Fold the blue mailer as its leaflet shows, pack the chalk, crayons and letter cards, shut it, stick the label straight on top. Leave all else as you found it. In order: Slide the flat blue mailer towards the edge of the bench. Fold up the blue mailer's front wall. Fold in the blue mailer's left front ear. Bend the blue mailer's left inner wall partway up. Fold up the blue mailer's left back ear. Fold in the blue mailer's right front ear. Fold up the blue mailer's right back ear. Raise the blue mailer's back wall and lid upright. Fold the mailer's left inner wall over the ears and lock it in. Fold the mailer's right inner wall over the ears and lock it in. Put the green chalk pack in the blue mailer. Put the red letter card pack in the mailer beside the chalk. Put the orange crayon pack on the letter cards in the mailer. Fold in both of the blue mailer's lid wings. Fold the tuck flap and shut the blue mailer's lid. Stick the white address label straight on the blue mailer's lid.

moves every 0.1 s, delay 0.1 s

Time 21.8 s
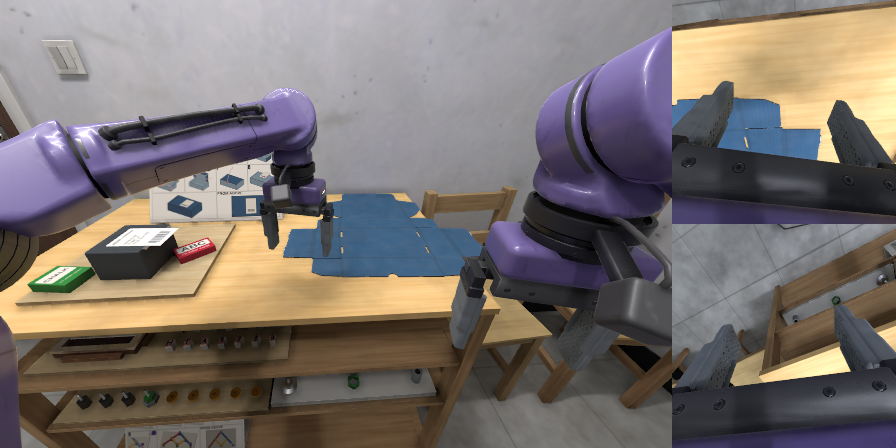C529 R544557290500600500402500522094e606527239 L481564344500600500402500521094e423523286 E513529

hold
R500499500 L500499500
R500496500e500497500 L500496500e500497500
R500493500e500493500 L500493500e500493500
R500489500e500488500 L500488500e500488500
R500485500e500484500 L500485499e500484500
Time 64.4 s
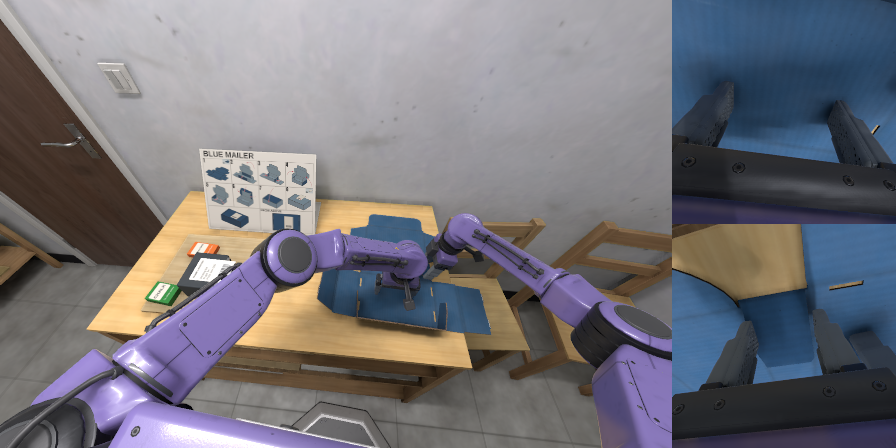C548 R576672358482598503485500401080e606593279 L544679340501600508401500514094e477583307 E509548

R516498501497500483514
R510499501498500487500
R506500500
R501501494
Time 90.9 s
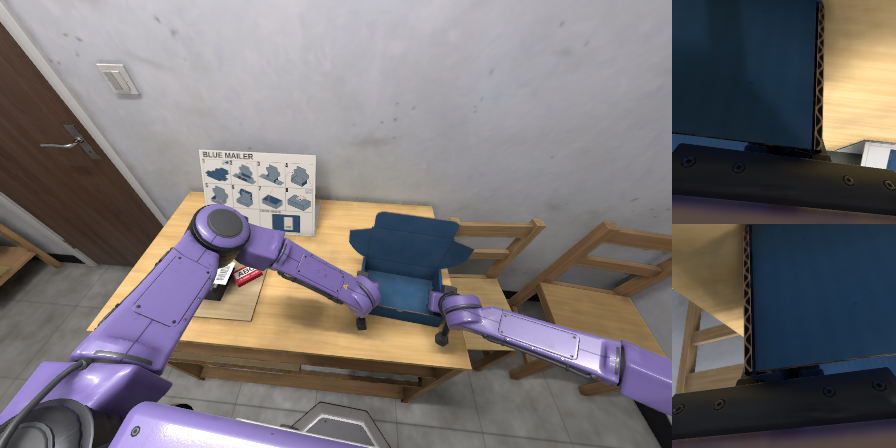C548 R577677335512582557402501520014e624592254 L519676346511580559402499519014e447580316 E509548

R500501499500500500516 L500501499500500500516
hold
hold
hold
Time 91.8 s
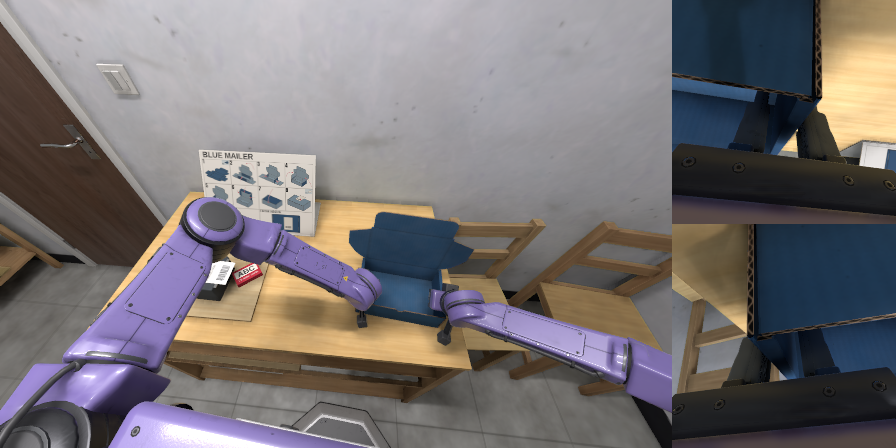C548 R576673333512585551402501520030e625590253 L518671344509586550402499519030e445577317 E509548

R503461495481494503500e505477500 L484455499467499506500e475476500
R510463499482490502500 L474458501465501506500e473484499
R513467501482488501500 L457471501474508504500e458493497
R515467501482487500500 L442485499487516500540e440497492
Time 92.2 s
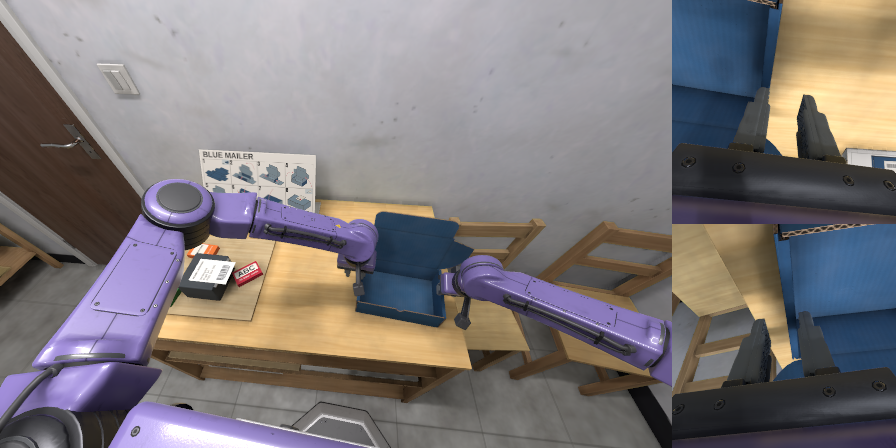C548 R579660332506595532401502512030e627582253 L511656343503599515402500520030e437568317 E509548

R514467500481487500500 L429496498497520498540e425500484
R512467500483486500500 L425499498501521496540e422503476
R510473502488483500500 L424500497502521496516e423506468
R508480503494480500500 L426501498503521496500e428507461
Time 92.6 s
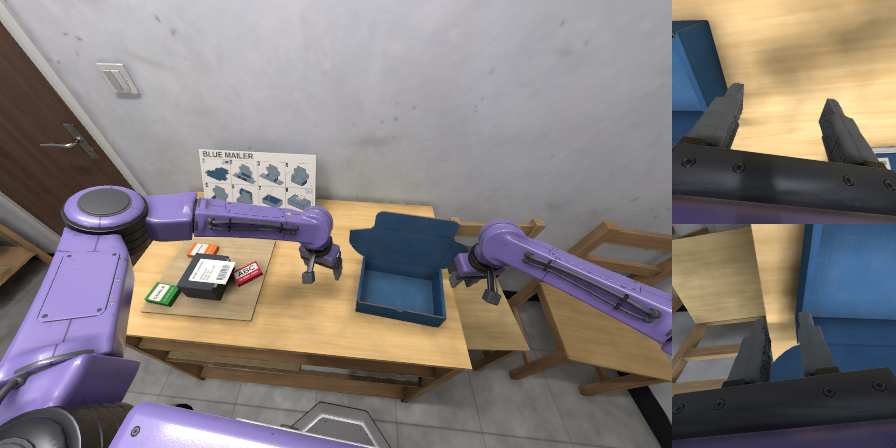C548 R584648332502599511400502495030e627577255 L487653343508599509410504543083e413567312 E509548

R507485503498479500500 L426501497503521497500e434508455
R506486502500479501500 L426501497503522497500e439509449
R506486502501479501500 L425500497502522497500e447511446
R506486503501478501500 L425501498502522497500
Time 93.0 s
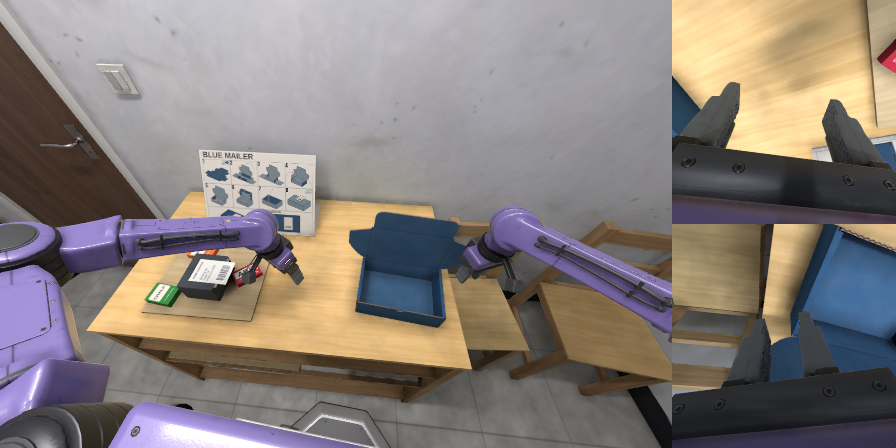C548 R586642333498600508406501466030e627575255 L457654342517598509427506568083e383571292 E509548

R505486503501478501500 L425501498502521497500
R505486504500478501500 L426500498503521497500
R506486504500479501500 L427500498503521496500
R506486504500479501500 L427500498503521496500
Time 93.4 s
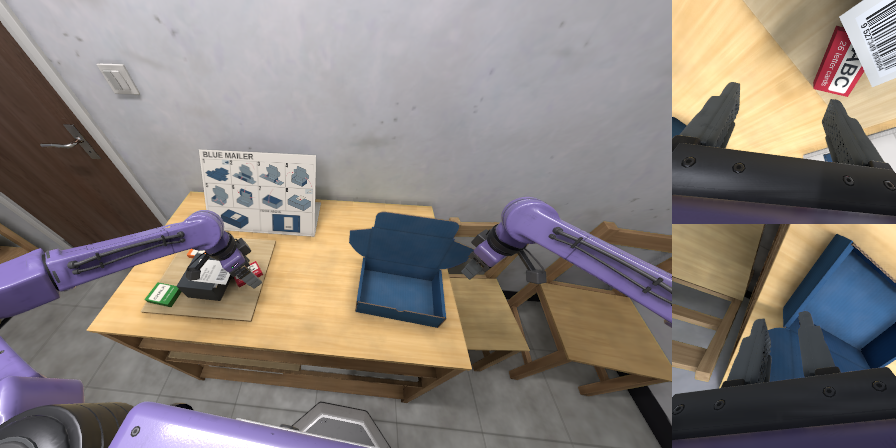C548 R588636334494600508419500441030e627574254 L431653341523597507448507585083e371574272 E509548

R505487504501478501500 L427501498502522497500
R505487506501478501500e499500501 L426501498502522497500
R505488508501478501500e497503505 L427500498502522497500
R504490510500479501500 L427500498503521496500
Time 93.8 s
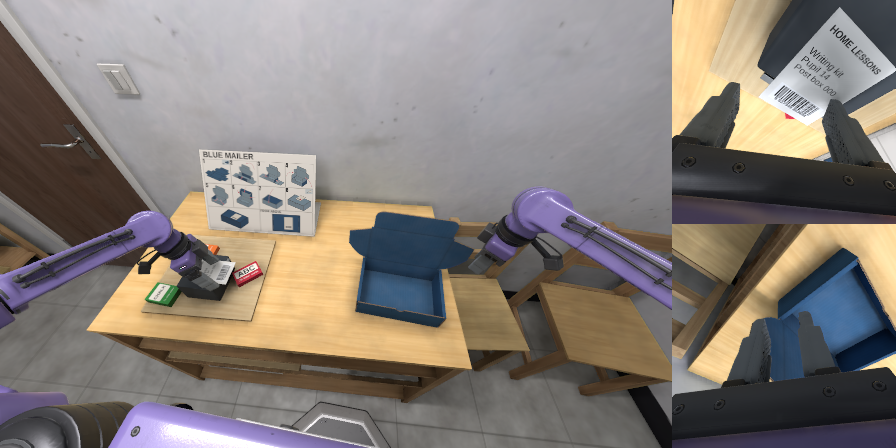C548 R590632336491599507435500424030e627573254 L407654340529596503469506595083e368575264 E509548

R503492512500478501500 L427500498503521496500
R502495513500478501500 L427501498503522496500
R501497514501478501500 L427501498503522497500
R500500516501479501500 L429503498503521497500
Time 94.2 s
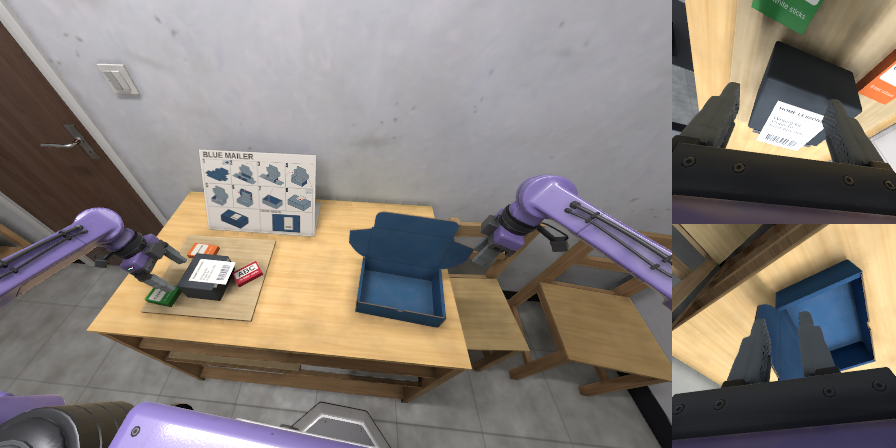C548 R591629341488599504462499408030e625574259 L378654340535594497499503600083e368575262 E509548

R500502519500482501500 L436511497502519498500
R499503520500486500500 L448517497502516498500
R499502515500492500500 L469515499501510499500
L486508500
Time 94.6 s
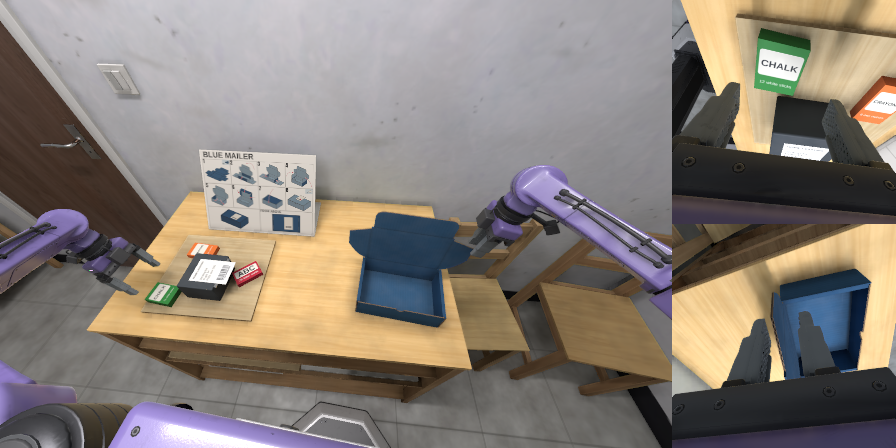C548 R591630346487599502479499402030e622574264 L359657338537592493518500598083e371575270 E509548

hold
R501500499501500500500
R501500499
hold
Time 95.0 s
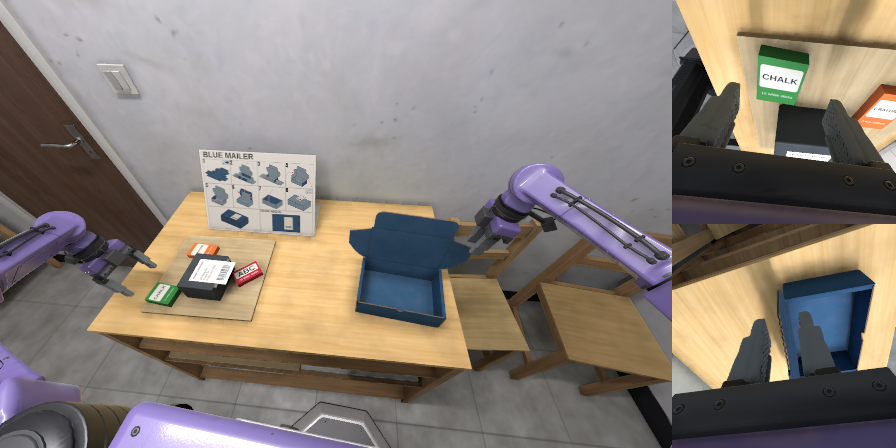C548 R590630348486599502481499402030e621575266 L357658339537593492520500598083e372576274 E509548

hold
hold
R500499499 L500499499
R500498498 L500499498
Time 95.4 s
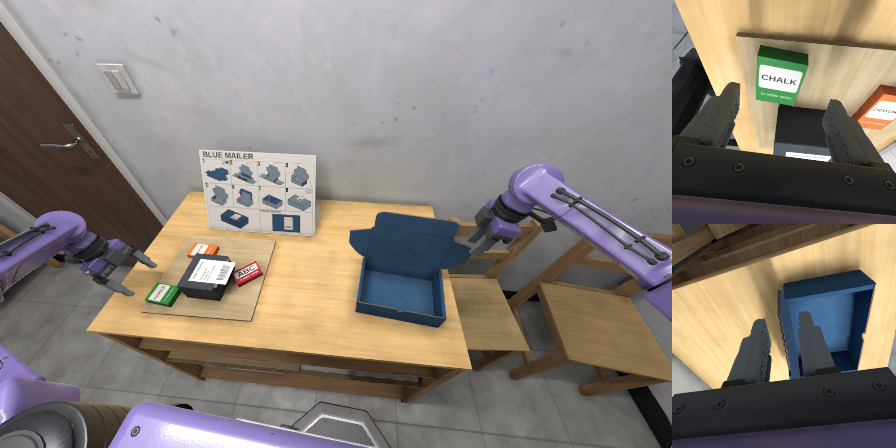C548 R591630347487599502481500402030e621575265 L357659338537593492520500598083e372576273 E509548

hold
hold
hold
L509515496
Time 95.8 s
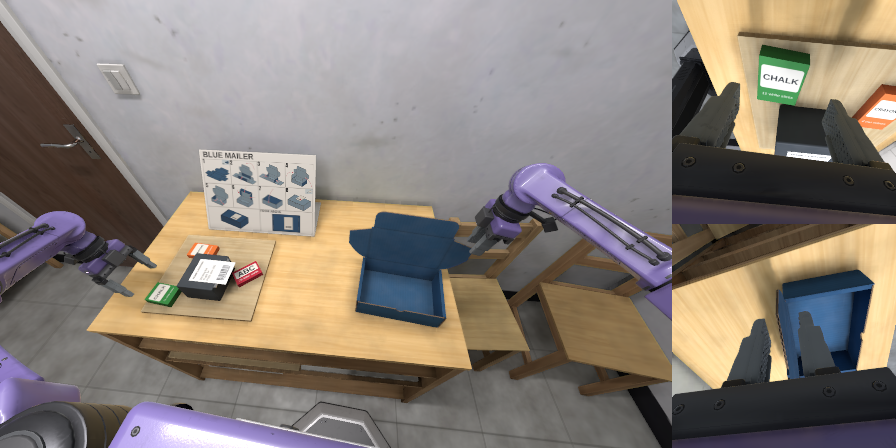C548 R591629347487599502481500402030e621574265 L357658338537593492520500598083e372576273 E509548

L518530492
L521539491
L518537493
L513530497
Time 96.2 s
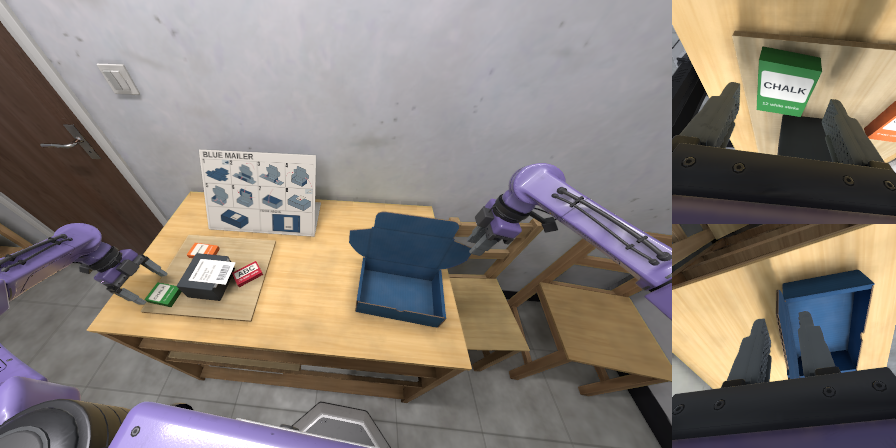C548 R590629347487599502481500402030e621574265 L363668336537593492520501598083e372577272 E509548

L509522498
L505512499
hold
L500500500501499500500
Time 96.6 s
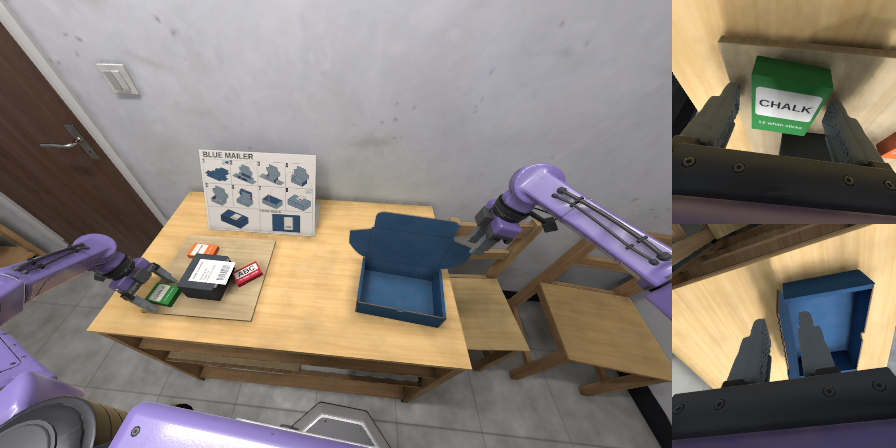C548 R590630347487599502481500402030e621574265 L366676335537593492520500598083e373579275 E509548

L499500500501499500497
hold
L500500500
L501499500500500500497
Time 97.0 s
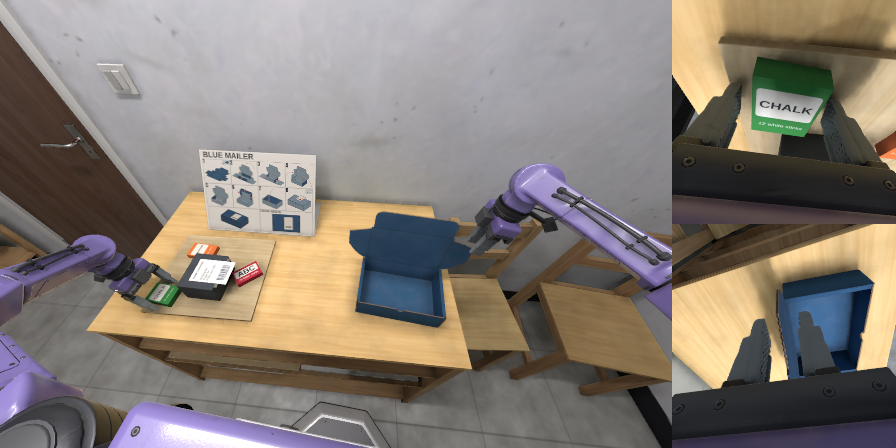C548 R590629347487599502481500402030e621574265 L366676335537593493519500598080e373579274 E509548

hold
L500500500500500500497
hold
L500500500500500500497
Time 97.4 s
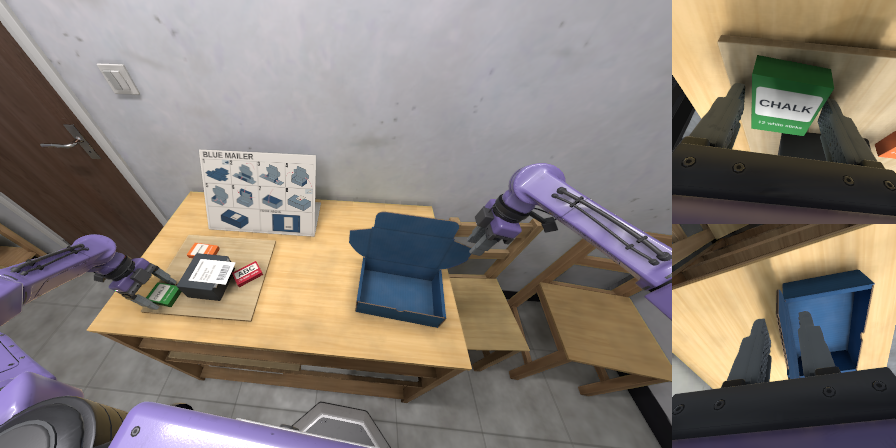C548 R590629347487599502481500402030e621574265 L366676335537593493519500598074e372578274 E509548

hold
L500499500500500500497
hold
L500500500500500500497
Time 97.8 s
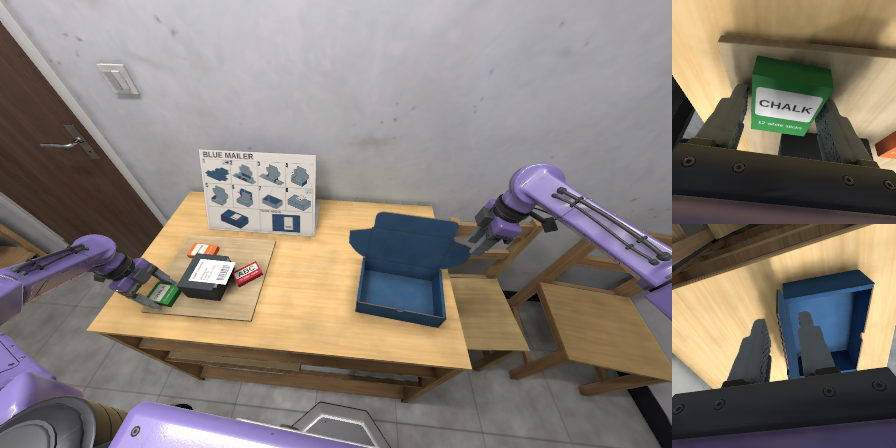C548 R590629347487599502481500402030e621574265 L366676335537593493519500598068e372578274 E509548

hold
L500500500500500500497
hold
L500500499500500500497
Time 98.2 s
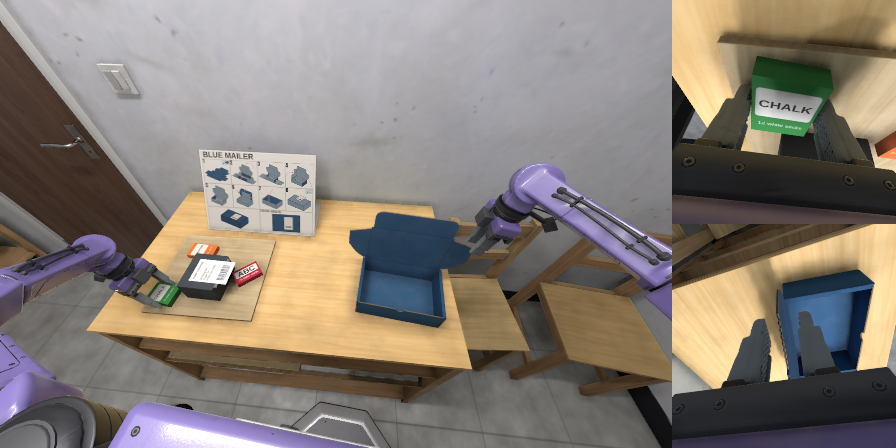C548 R590630347487599502481500402030e621574265 L366676335537593493519500598062e373578274 E509548

hold
L500500500500500500497
L500500500
hold
L500500500500500500496
L500500500500500500508
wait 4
L497474501
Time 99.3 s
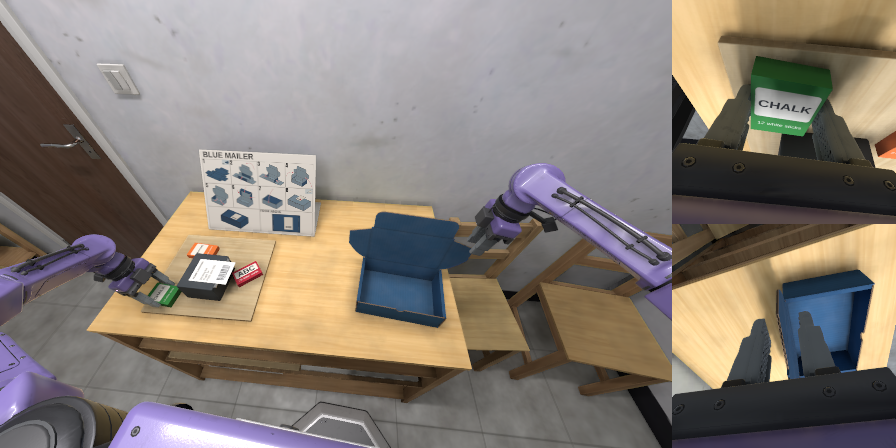C548 R590630347487599502481500402030e621574265 L366676335537593493519500598059e372578274 E509548

L496449502
L511437503500495500500
L533446501499489500500
R501500499 L555466501499485500500
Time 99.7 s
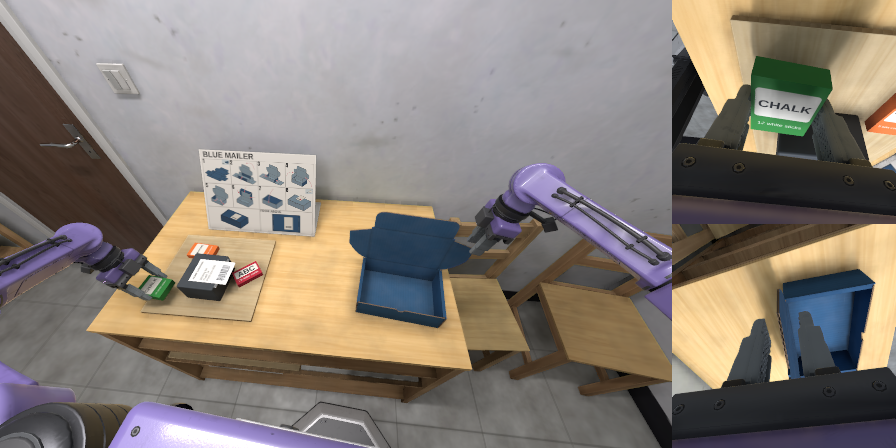C548 R591629347487599502481500402030e621574265 L367660336537593494516500599059e369575263 E509548

L568482502500483500500
L575494502500483499500
L577498501500483499500
L576499501500483499500
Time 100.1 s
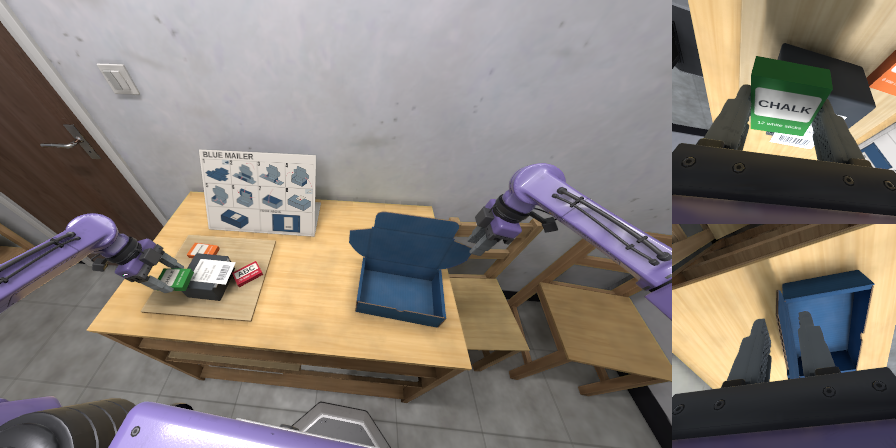C548 R591630347487599502481500402030e621574265 L391654336537593502495500600059e367577255 E509548

L576499500500483499500
L576499501500483499500
L577499501500483500500
L577500501500483500500
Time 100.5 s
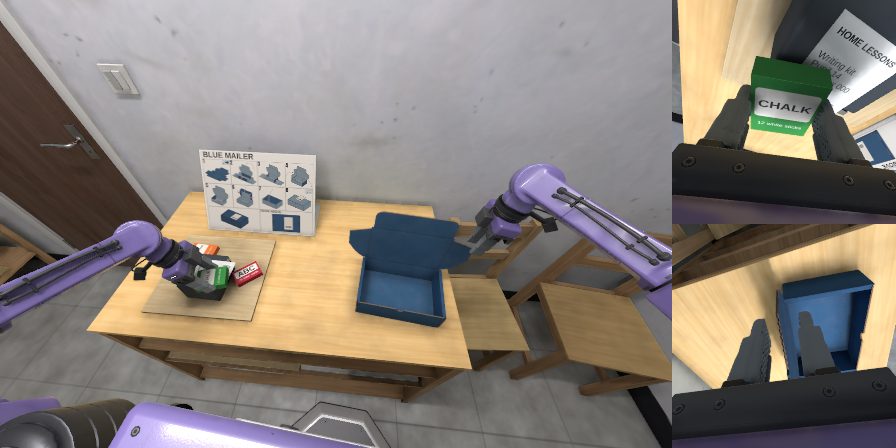C548 R591630347487599502481500402030e621574265 L418654337536593509474500597059e368576260 E509548

L577500500501482500500e511496535
L577500500501482499500
L577499500501483499500
L577499500500483499500
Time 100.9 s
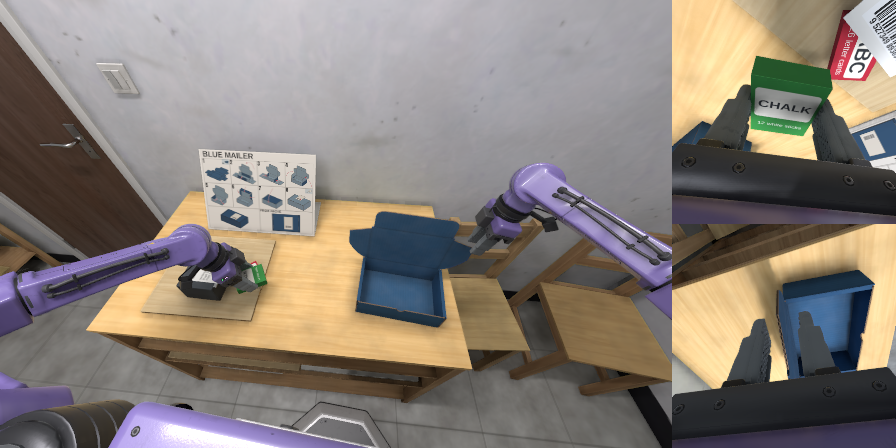C548 R591629347487599502481500402030e621574265 L442653337532593516456500590059e370574270 E509548

L577499500500483499500
L577499501500483499500
L577499501500483499500
L577499501500483499500
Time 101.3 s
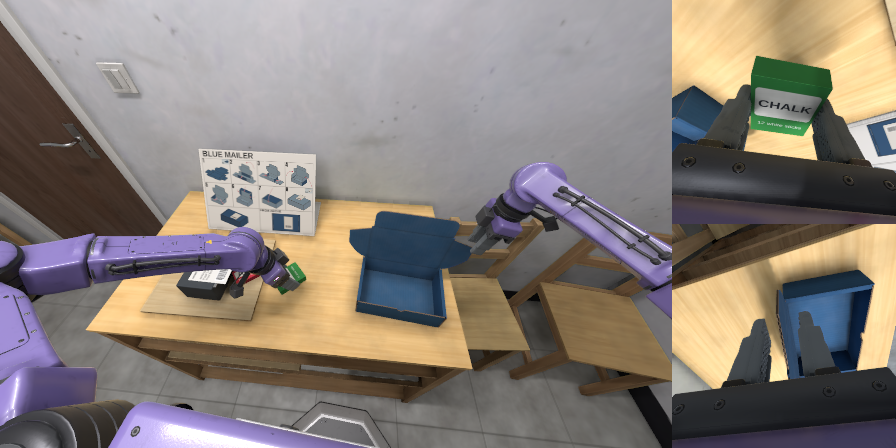C548 R591629347487599502481500402030e621574265 L472653338528593523436500577059e389568297 E509548

L577499500501482500500
L576500500501483500500
L577499500501483500500
L577499501500483499500
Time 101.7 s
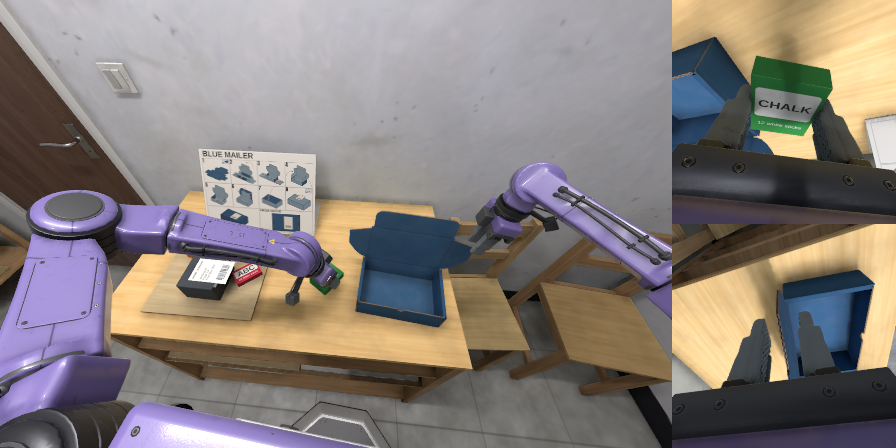C548 R591629347487599502481500402030e621574265 L496653338523593529423499563059e409566310 E509548

L577499501500482499500
L577499500500483499500
L577500500501483499500
L577501500501483499500
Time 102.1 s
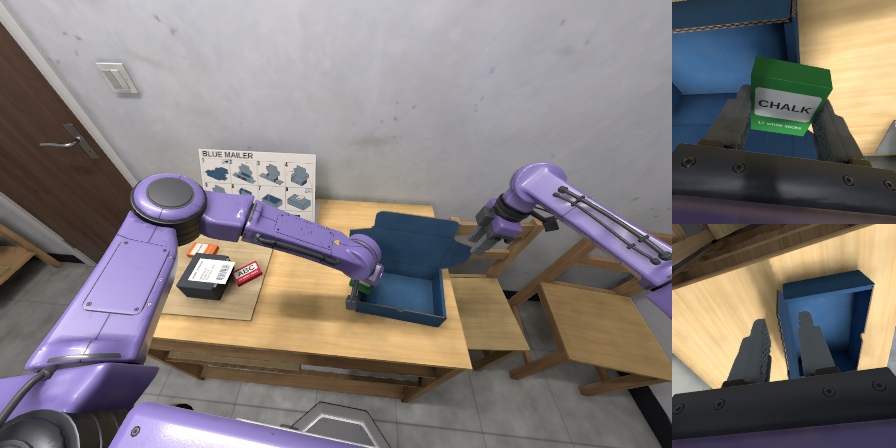C548 R591629347487599502481500402030e621574265 L526654338515593533410500543059e446565316 E509548

L575506500501483500500
Re499500500 L566520500500485500500e560562478
L554536499500488499500e550570473
L530552500500492499500e534563474
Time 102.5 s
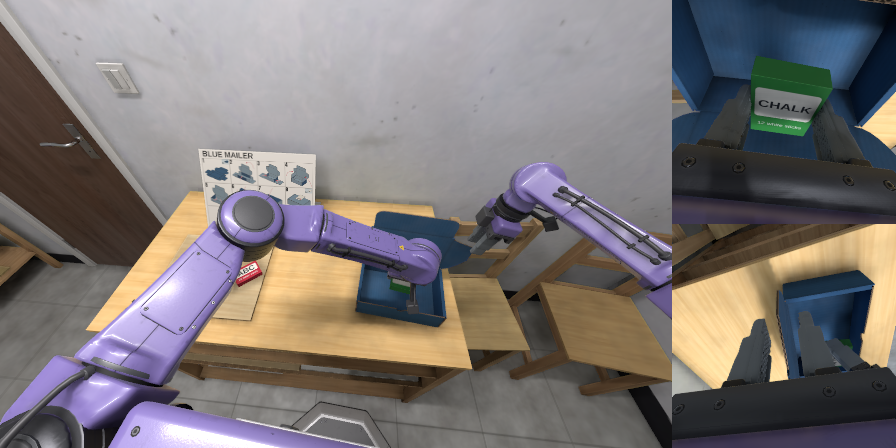C548 R590629347487599502481500402030e621574265 L550656339509593536404499527059e467573311 E509548

L514554501e525538476
L503545500
L500530499
L499515499
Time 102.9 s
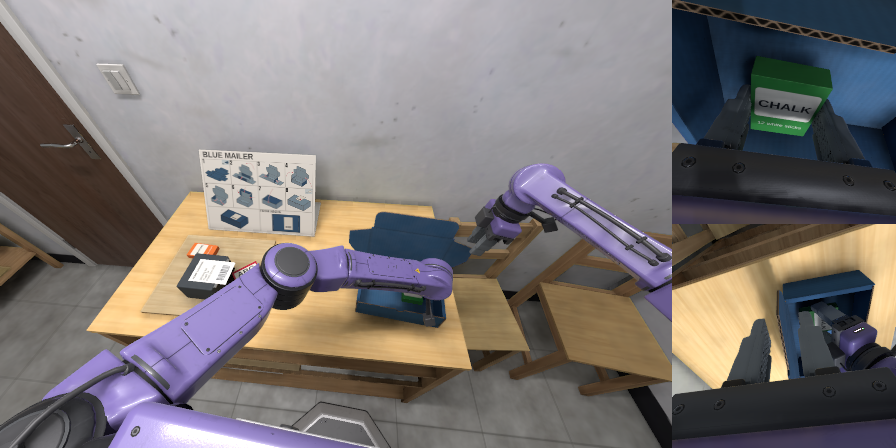C548 R591630347487599502481500402030e621575265 L558676339507593536402500520059e478593302 E509548

L500506500500500500511
L500502500500500500500
hold
hold
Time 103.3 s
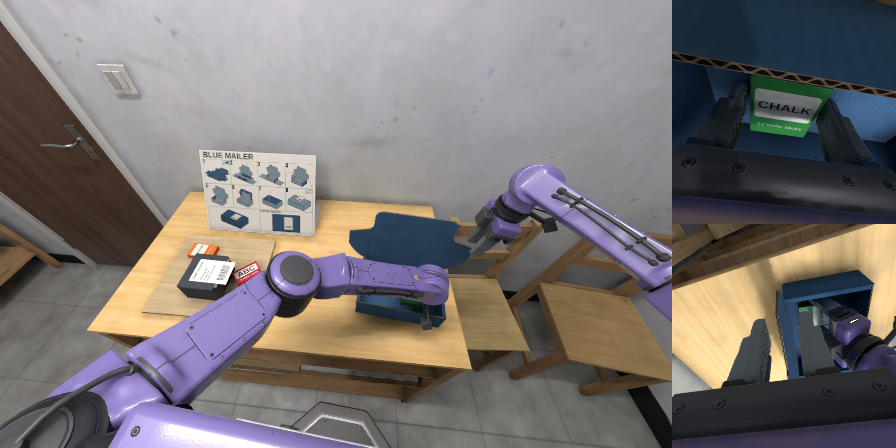C548 R591630347487599502481500402030e621575265 L558679339507593536402500520070e479594301 E509548

hold
hold
hold
L499499500
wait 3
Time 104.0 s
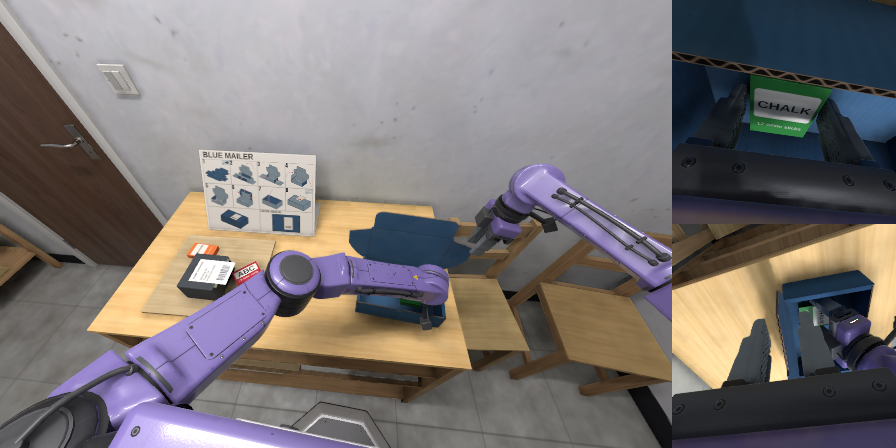C548 R591630347486599502481500402030e621575265 L557679339507593536402500520070e478594302 E509548

L499473500
L496447501500501500500e484470520
L483432503499504501500e467460529
L465441504497507502506e453464530
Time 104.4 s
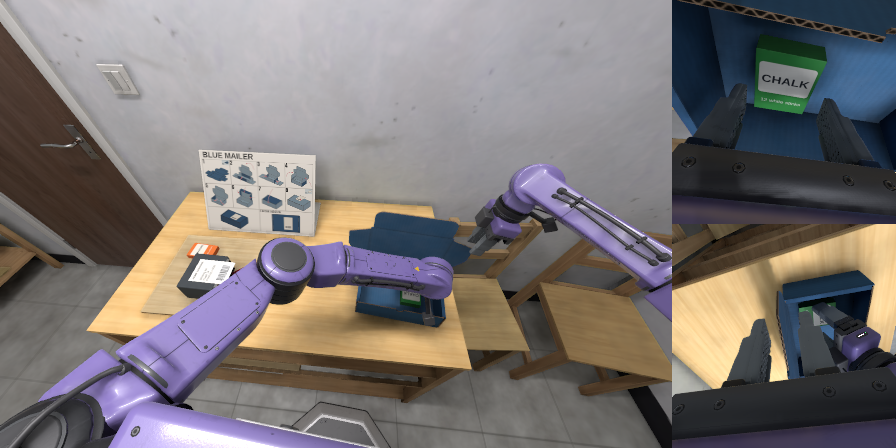C548 R590630347486599502481500402030e621575265 L556664339508593536402500521070e473585307 E509548

L445460507495510503500e440472529
L432478509494512504500e429480523
L424492509494513504500e427488517
L422497509494513504500e424490509
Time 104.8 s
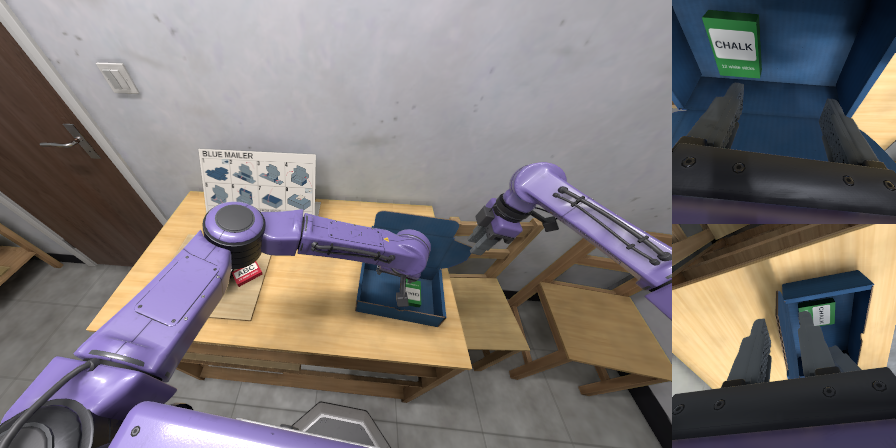C548 R591629347486599502481500402030e621575265 L534653341509595530406498535076e449577316 E509548

L421501508494512504500e426495502
L422499509494512504500e428497495
L421501509494513505500e431499489
L421500509494513505500e435498484
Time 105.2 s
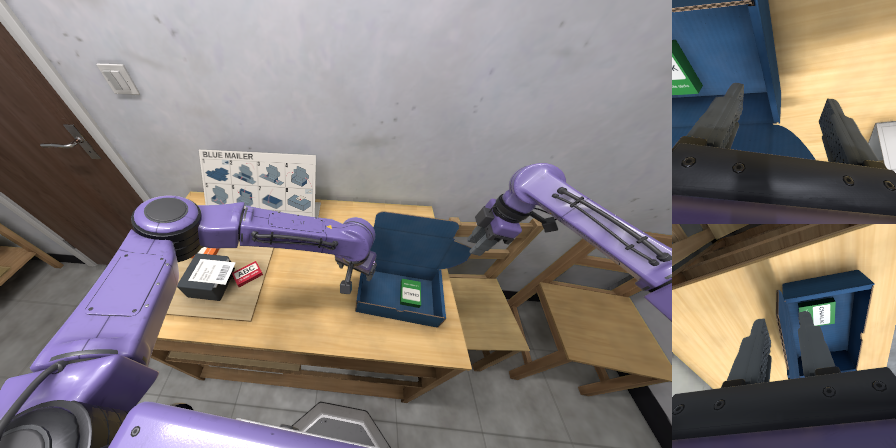C548 R591630347486599502481500402030e621575265 L510653344509597523412497547076e429576317 E509548

L421501509494513505500e438499479
L421500509494513504500e442499475
L421501509494513504500e445499471
L421500509494513504500e452500470
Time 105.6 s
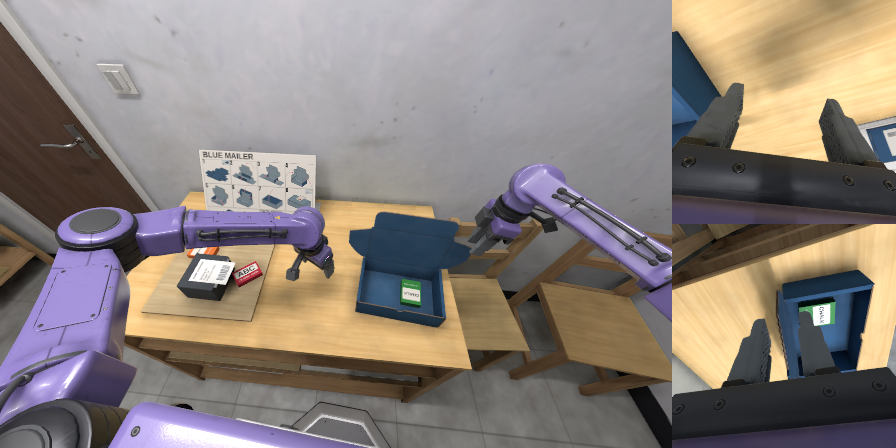C548 R591630347486599502481500402030e621575265 L478653348507599514422497563076e401575307 E509548

L421500509494513504500e457498469
L422501508494513505500e462498469
L422501509494513504500e468500470
L423502509495512504500e472501471
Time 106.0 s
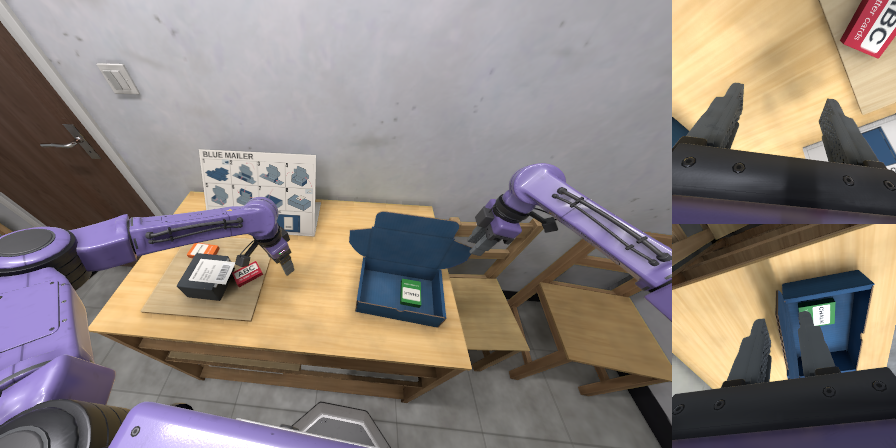C548 R591629347486599502481500402030e621575265 L451653351504600506434498575076e387575296 E509548

L427509508495511504500e479504476
L437517506496510504500
L459516504
hold
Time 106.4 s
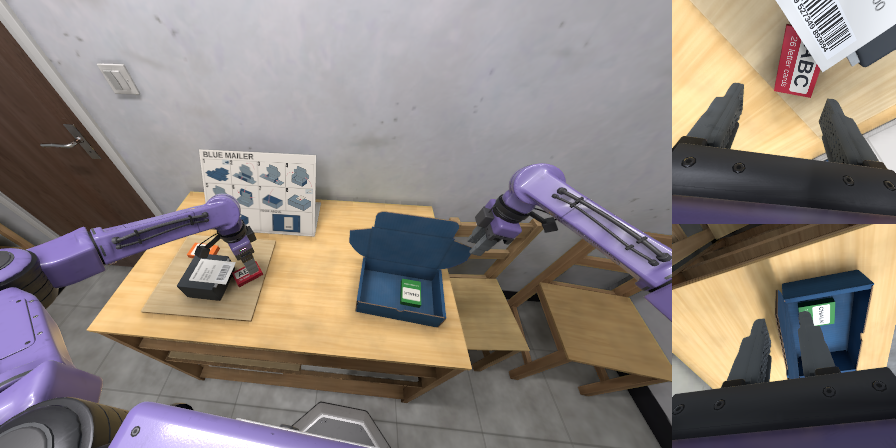C548 R591629347487599502481500402030e621575265 L429657353501600500443500582076e382576290 E509548

L496502501
hold
hold
L501517503500500500503
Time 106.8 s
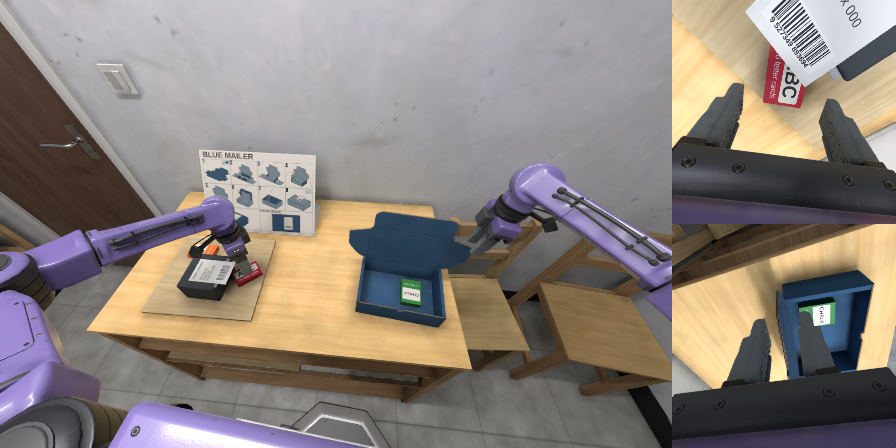C548 R591630347486599502481500402030e621575265 L426658354500600500444500583076e381576289 E509548

L502534505
L502543504
L501539503
L501530501
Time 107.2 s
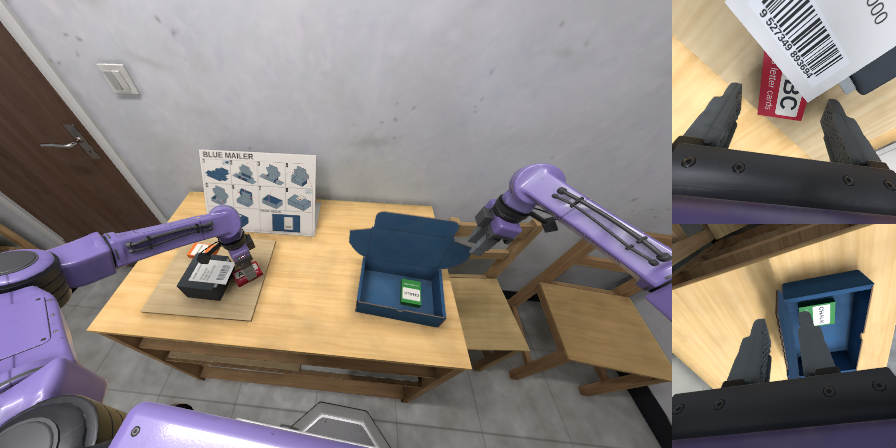C548 R591630347487599502481500402030e621575265 L427671355500600500444500583079e384580292 E509548

L500522499
L500512499
hold
hold
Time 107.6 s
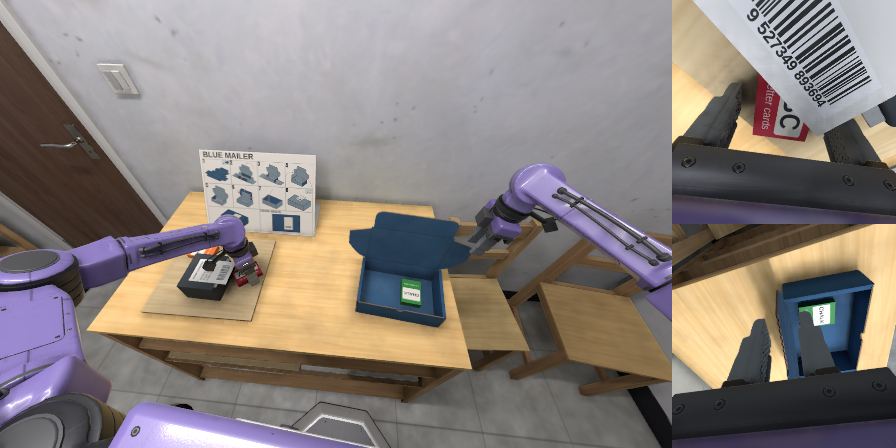C548 R591629347487599502481500402030e621575265 L427677355500600500444500583079e386582294 E509548

L500499500500500500497
L500499500500500500496
hold
L500500500500500500497
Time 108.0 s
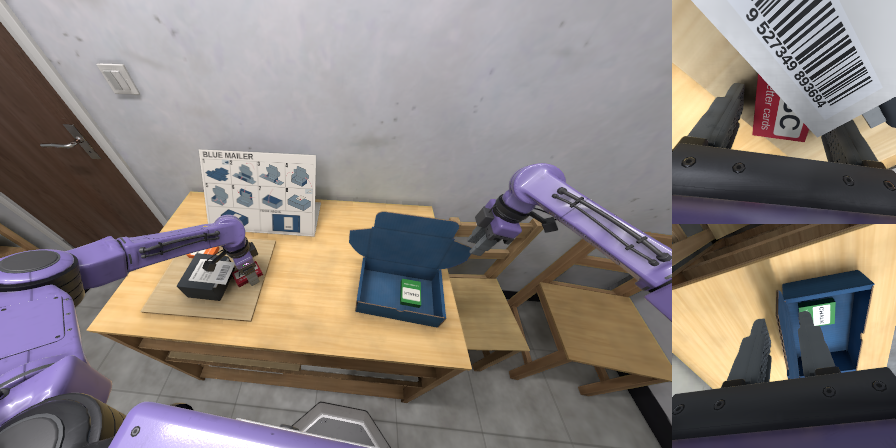C548 R591630347487599502481500402030e621575265 L427677355500600500444500583075e386582294 E509548

hold
L500500500500500500497
hold
L500500500500500500497
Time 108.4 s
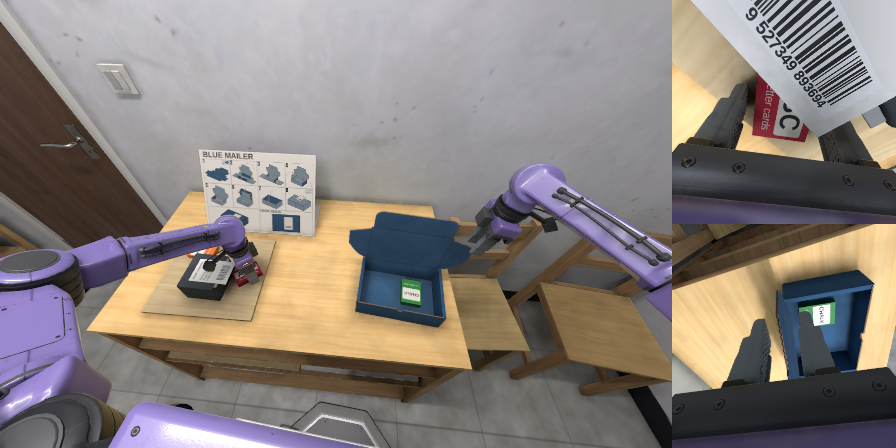C548 R591630347487599502481500402030e621575265 L427677355500600500444500583069e386582294 E509548

hold
L500500500500500500497
hold
L500500500500500500497
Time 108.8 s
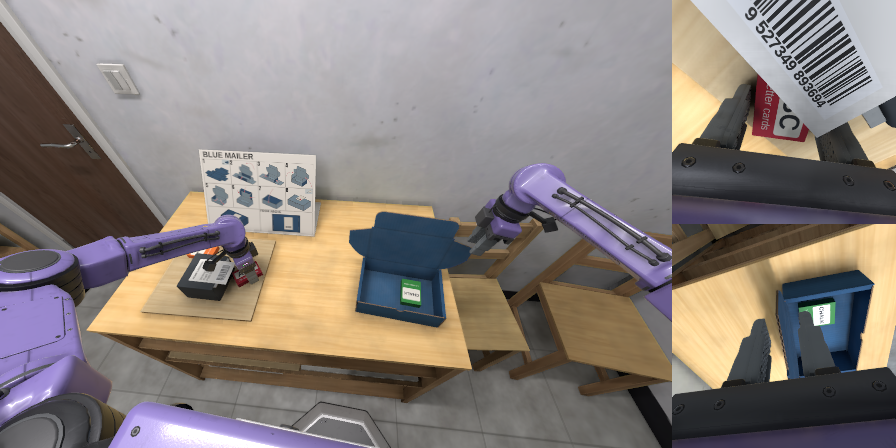C548 R591630347487599502481500402030e621575265 L427677355500600500444500583063e386582294 E509548

hold
L500500500500500500497
hold
L500499500500500500497
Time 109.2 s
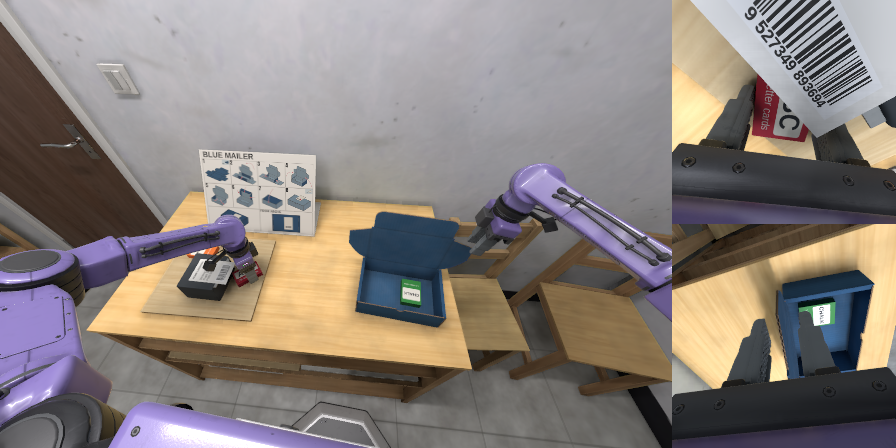C548 R591630347487599502481500402030e621575265 L427677355500600500444500583057e386582294 E509548

hold
L500499500500500500497
hold
hold
L500500500
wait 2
L513480506e503496504
L527459512500499500500e507490509
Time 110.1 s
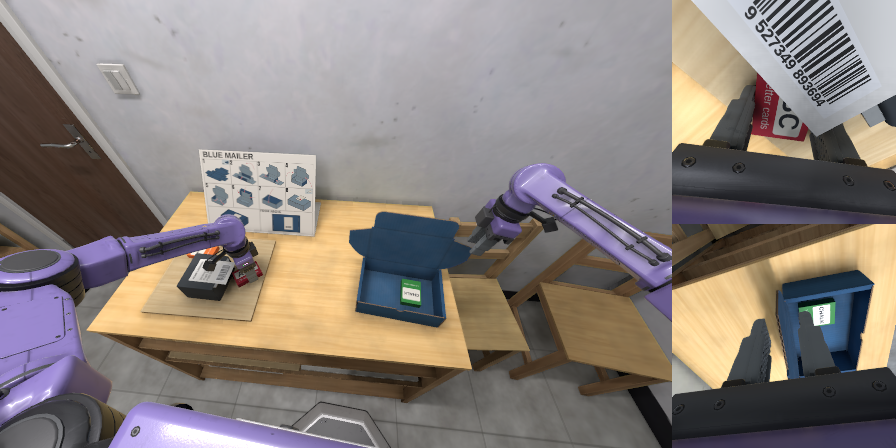C548 R591630347487599502481500402030e621575265 L427677355500600500444500583054e386582294 E509548

L542445514500497500500e512486514
L549448510500494501500
L556459501500490501500
L562471493500487500500
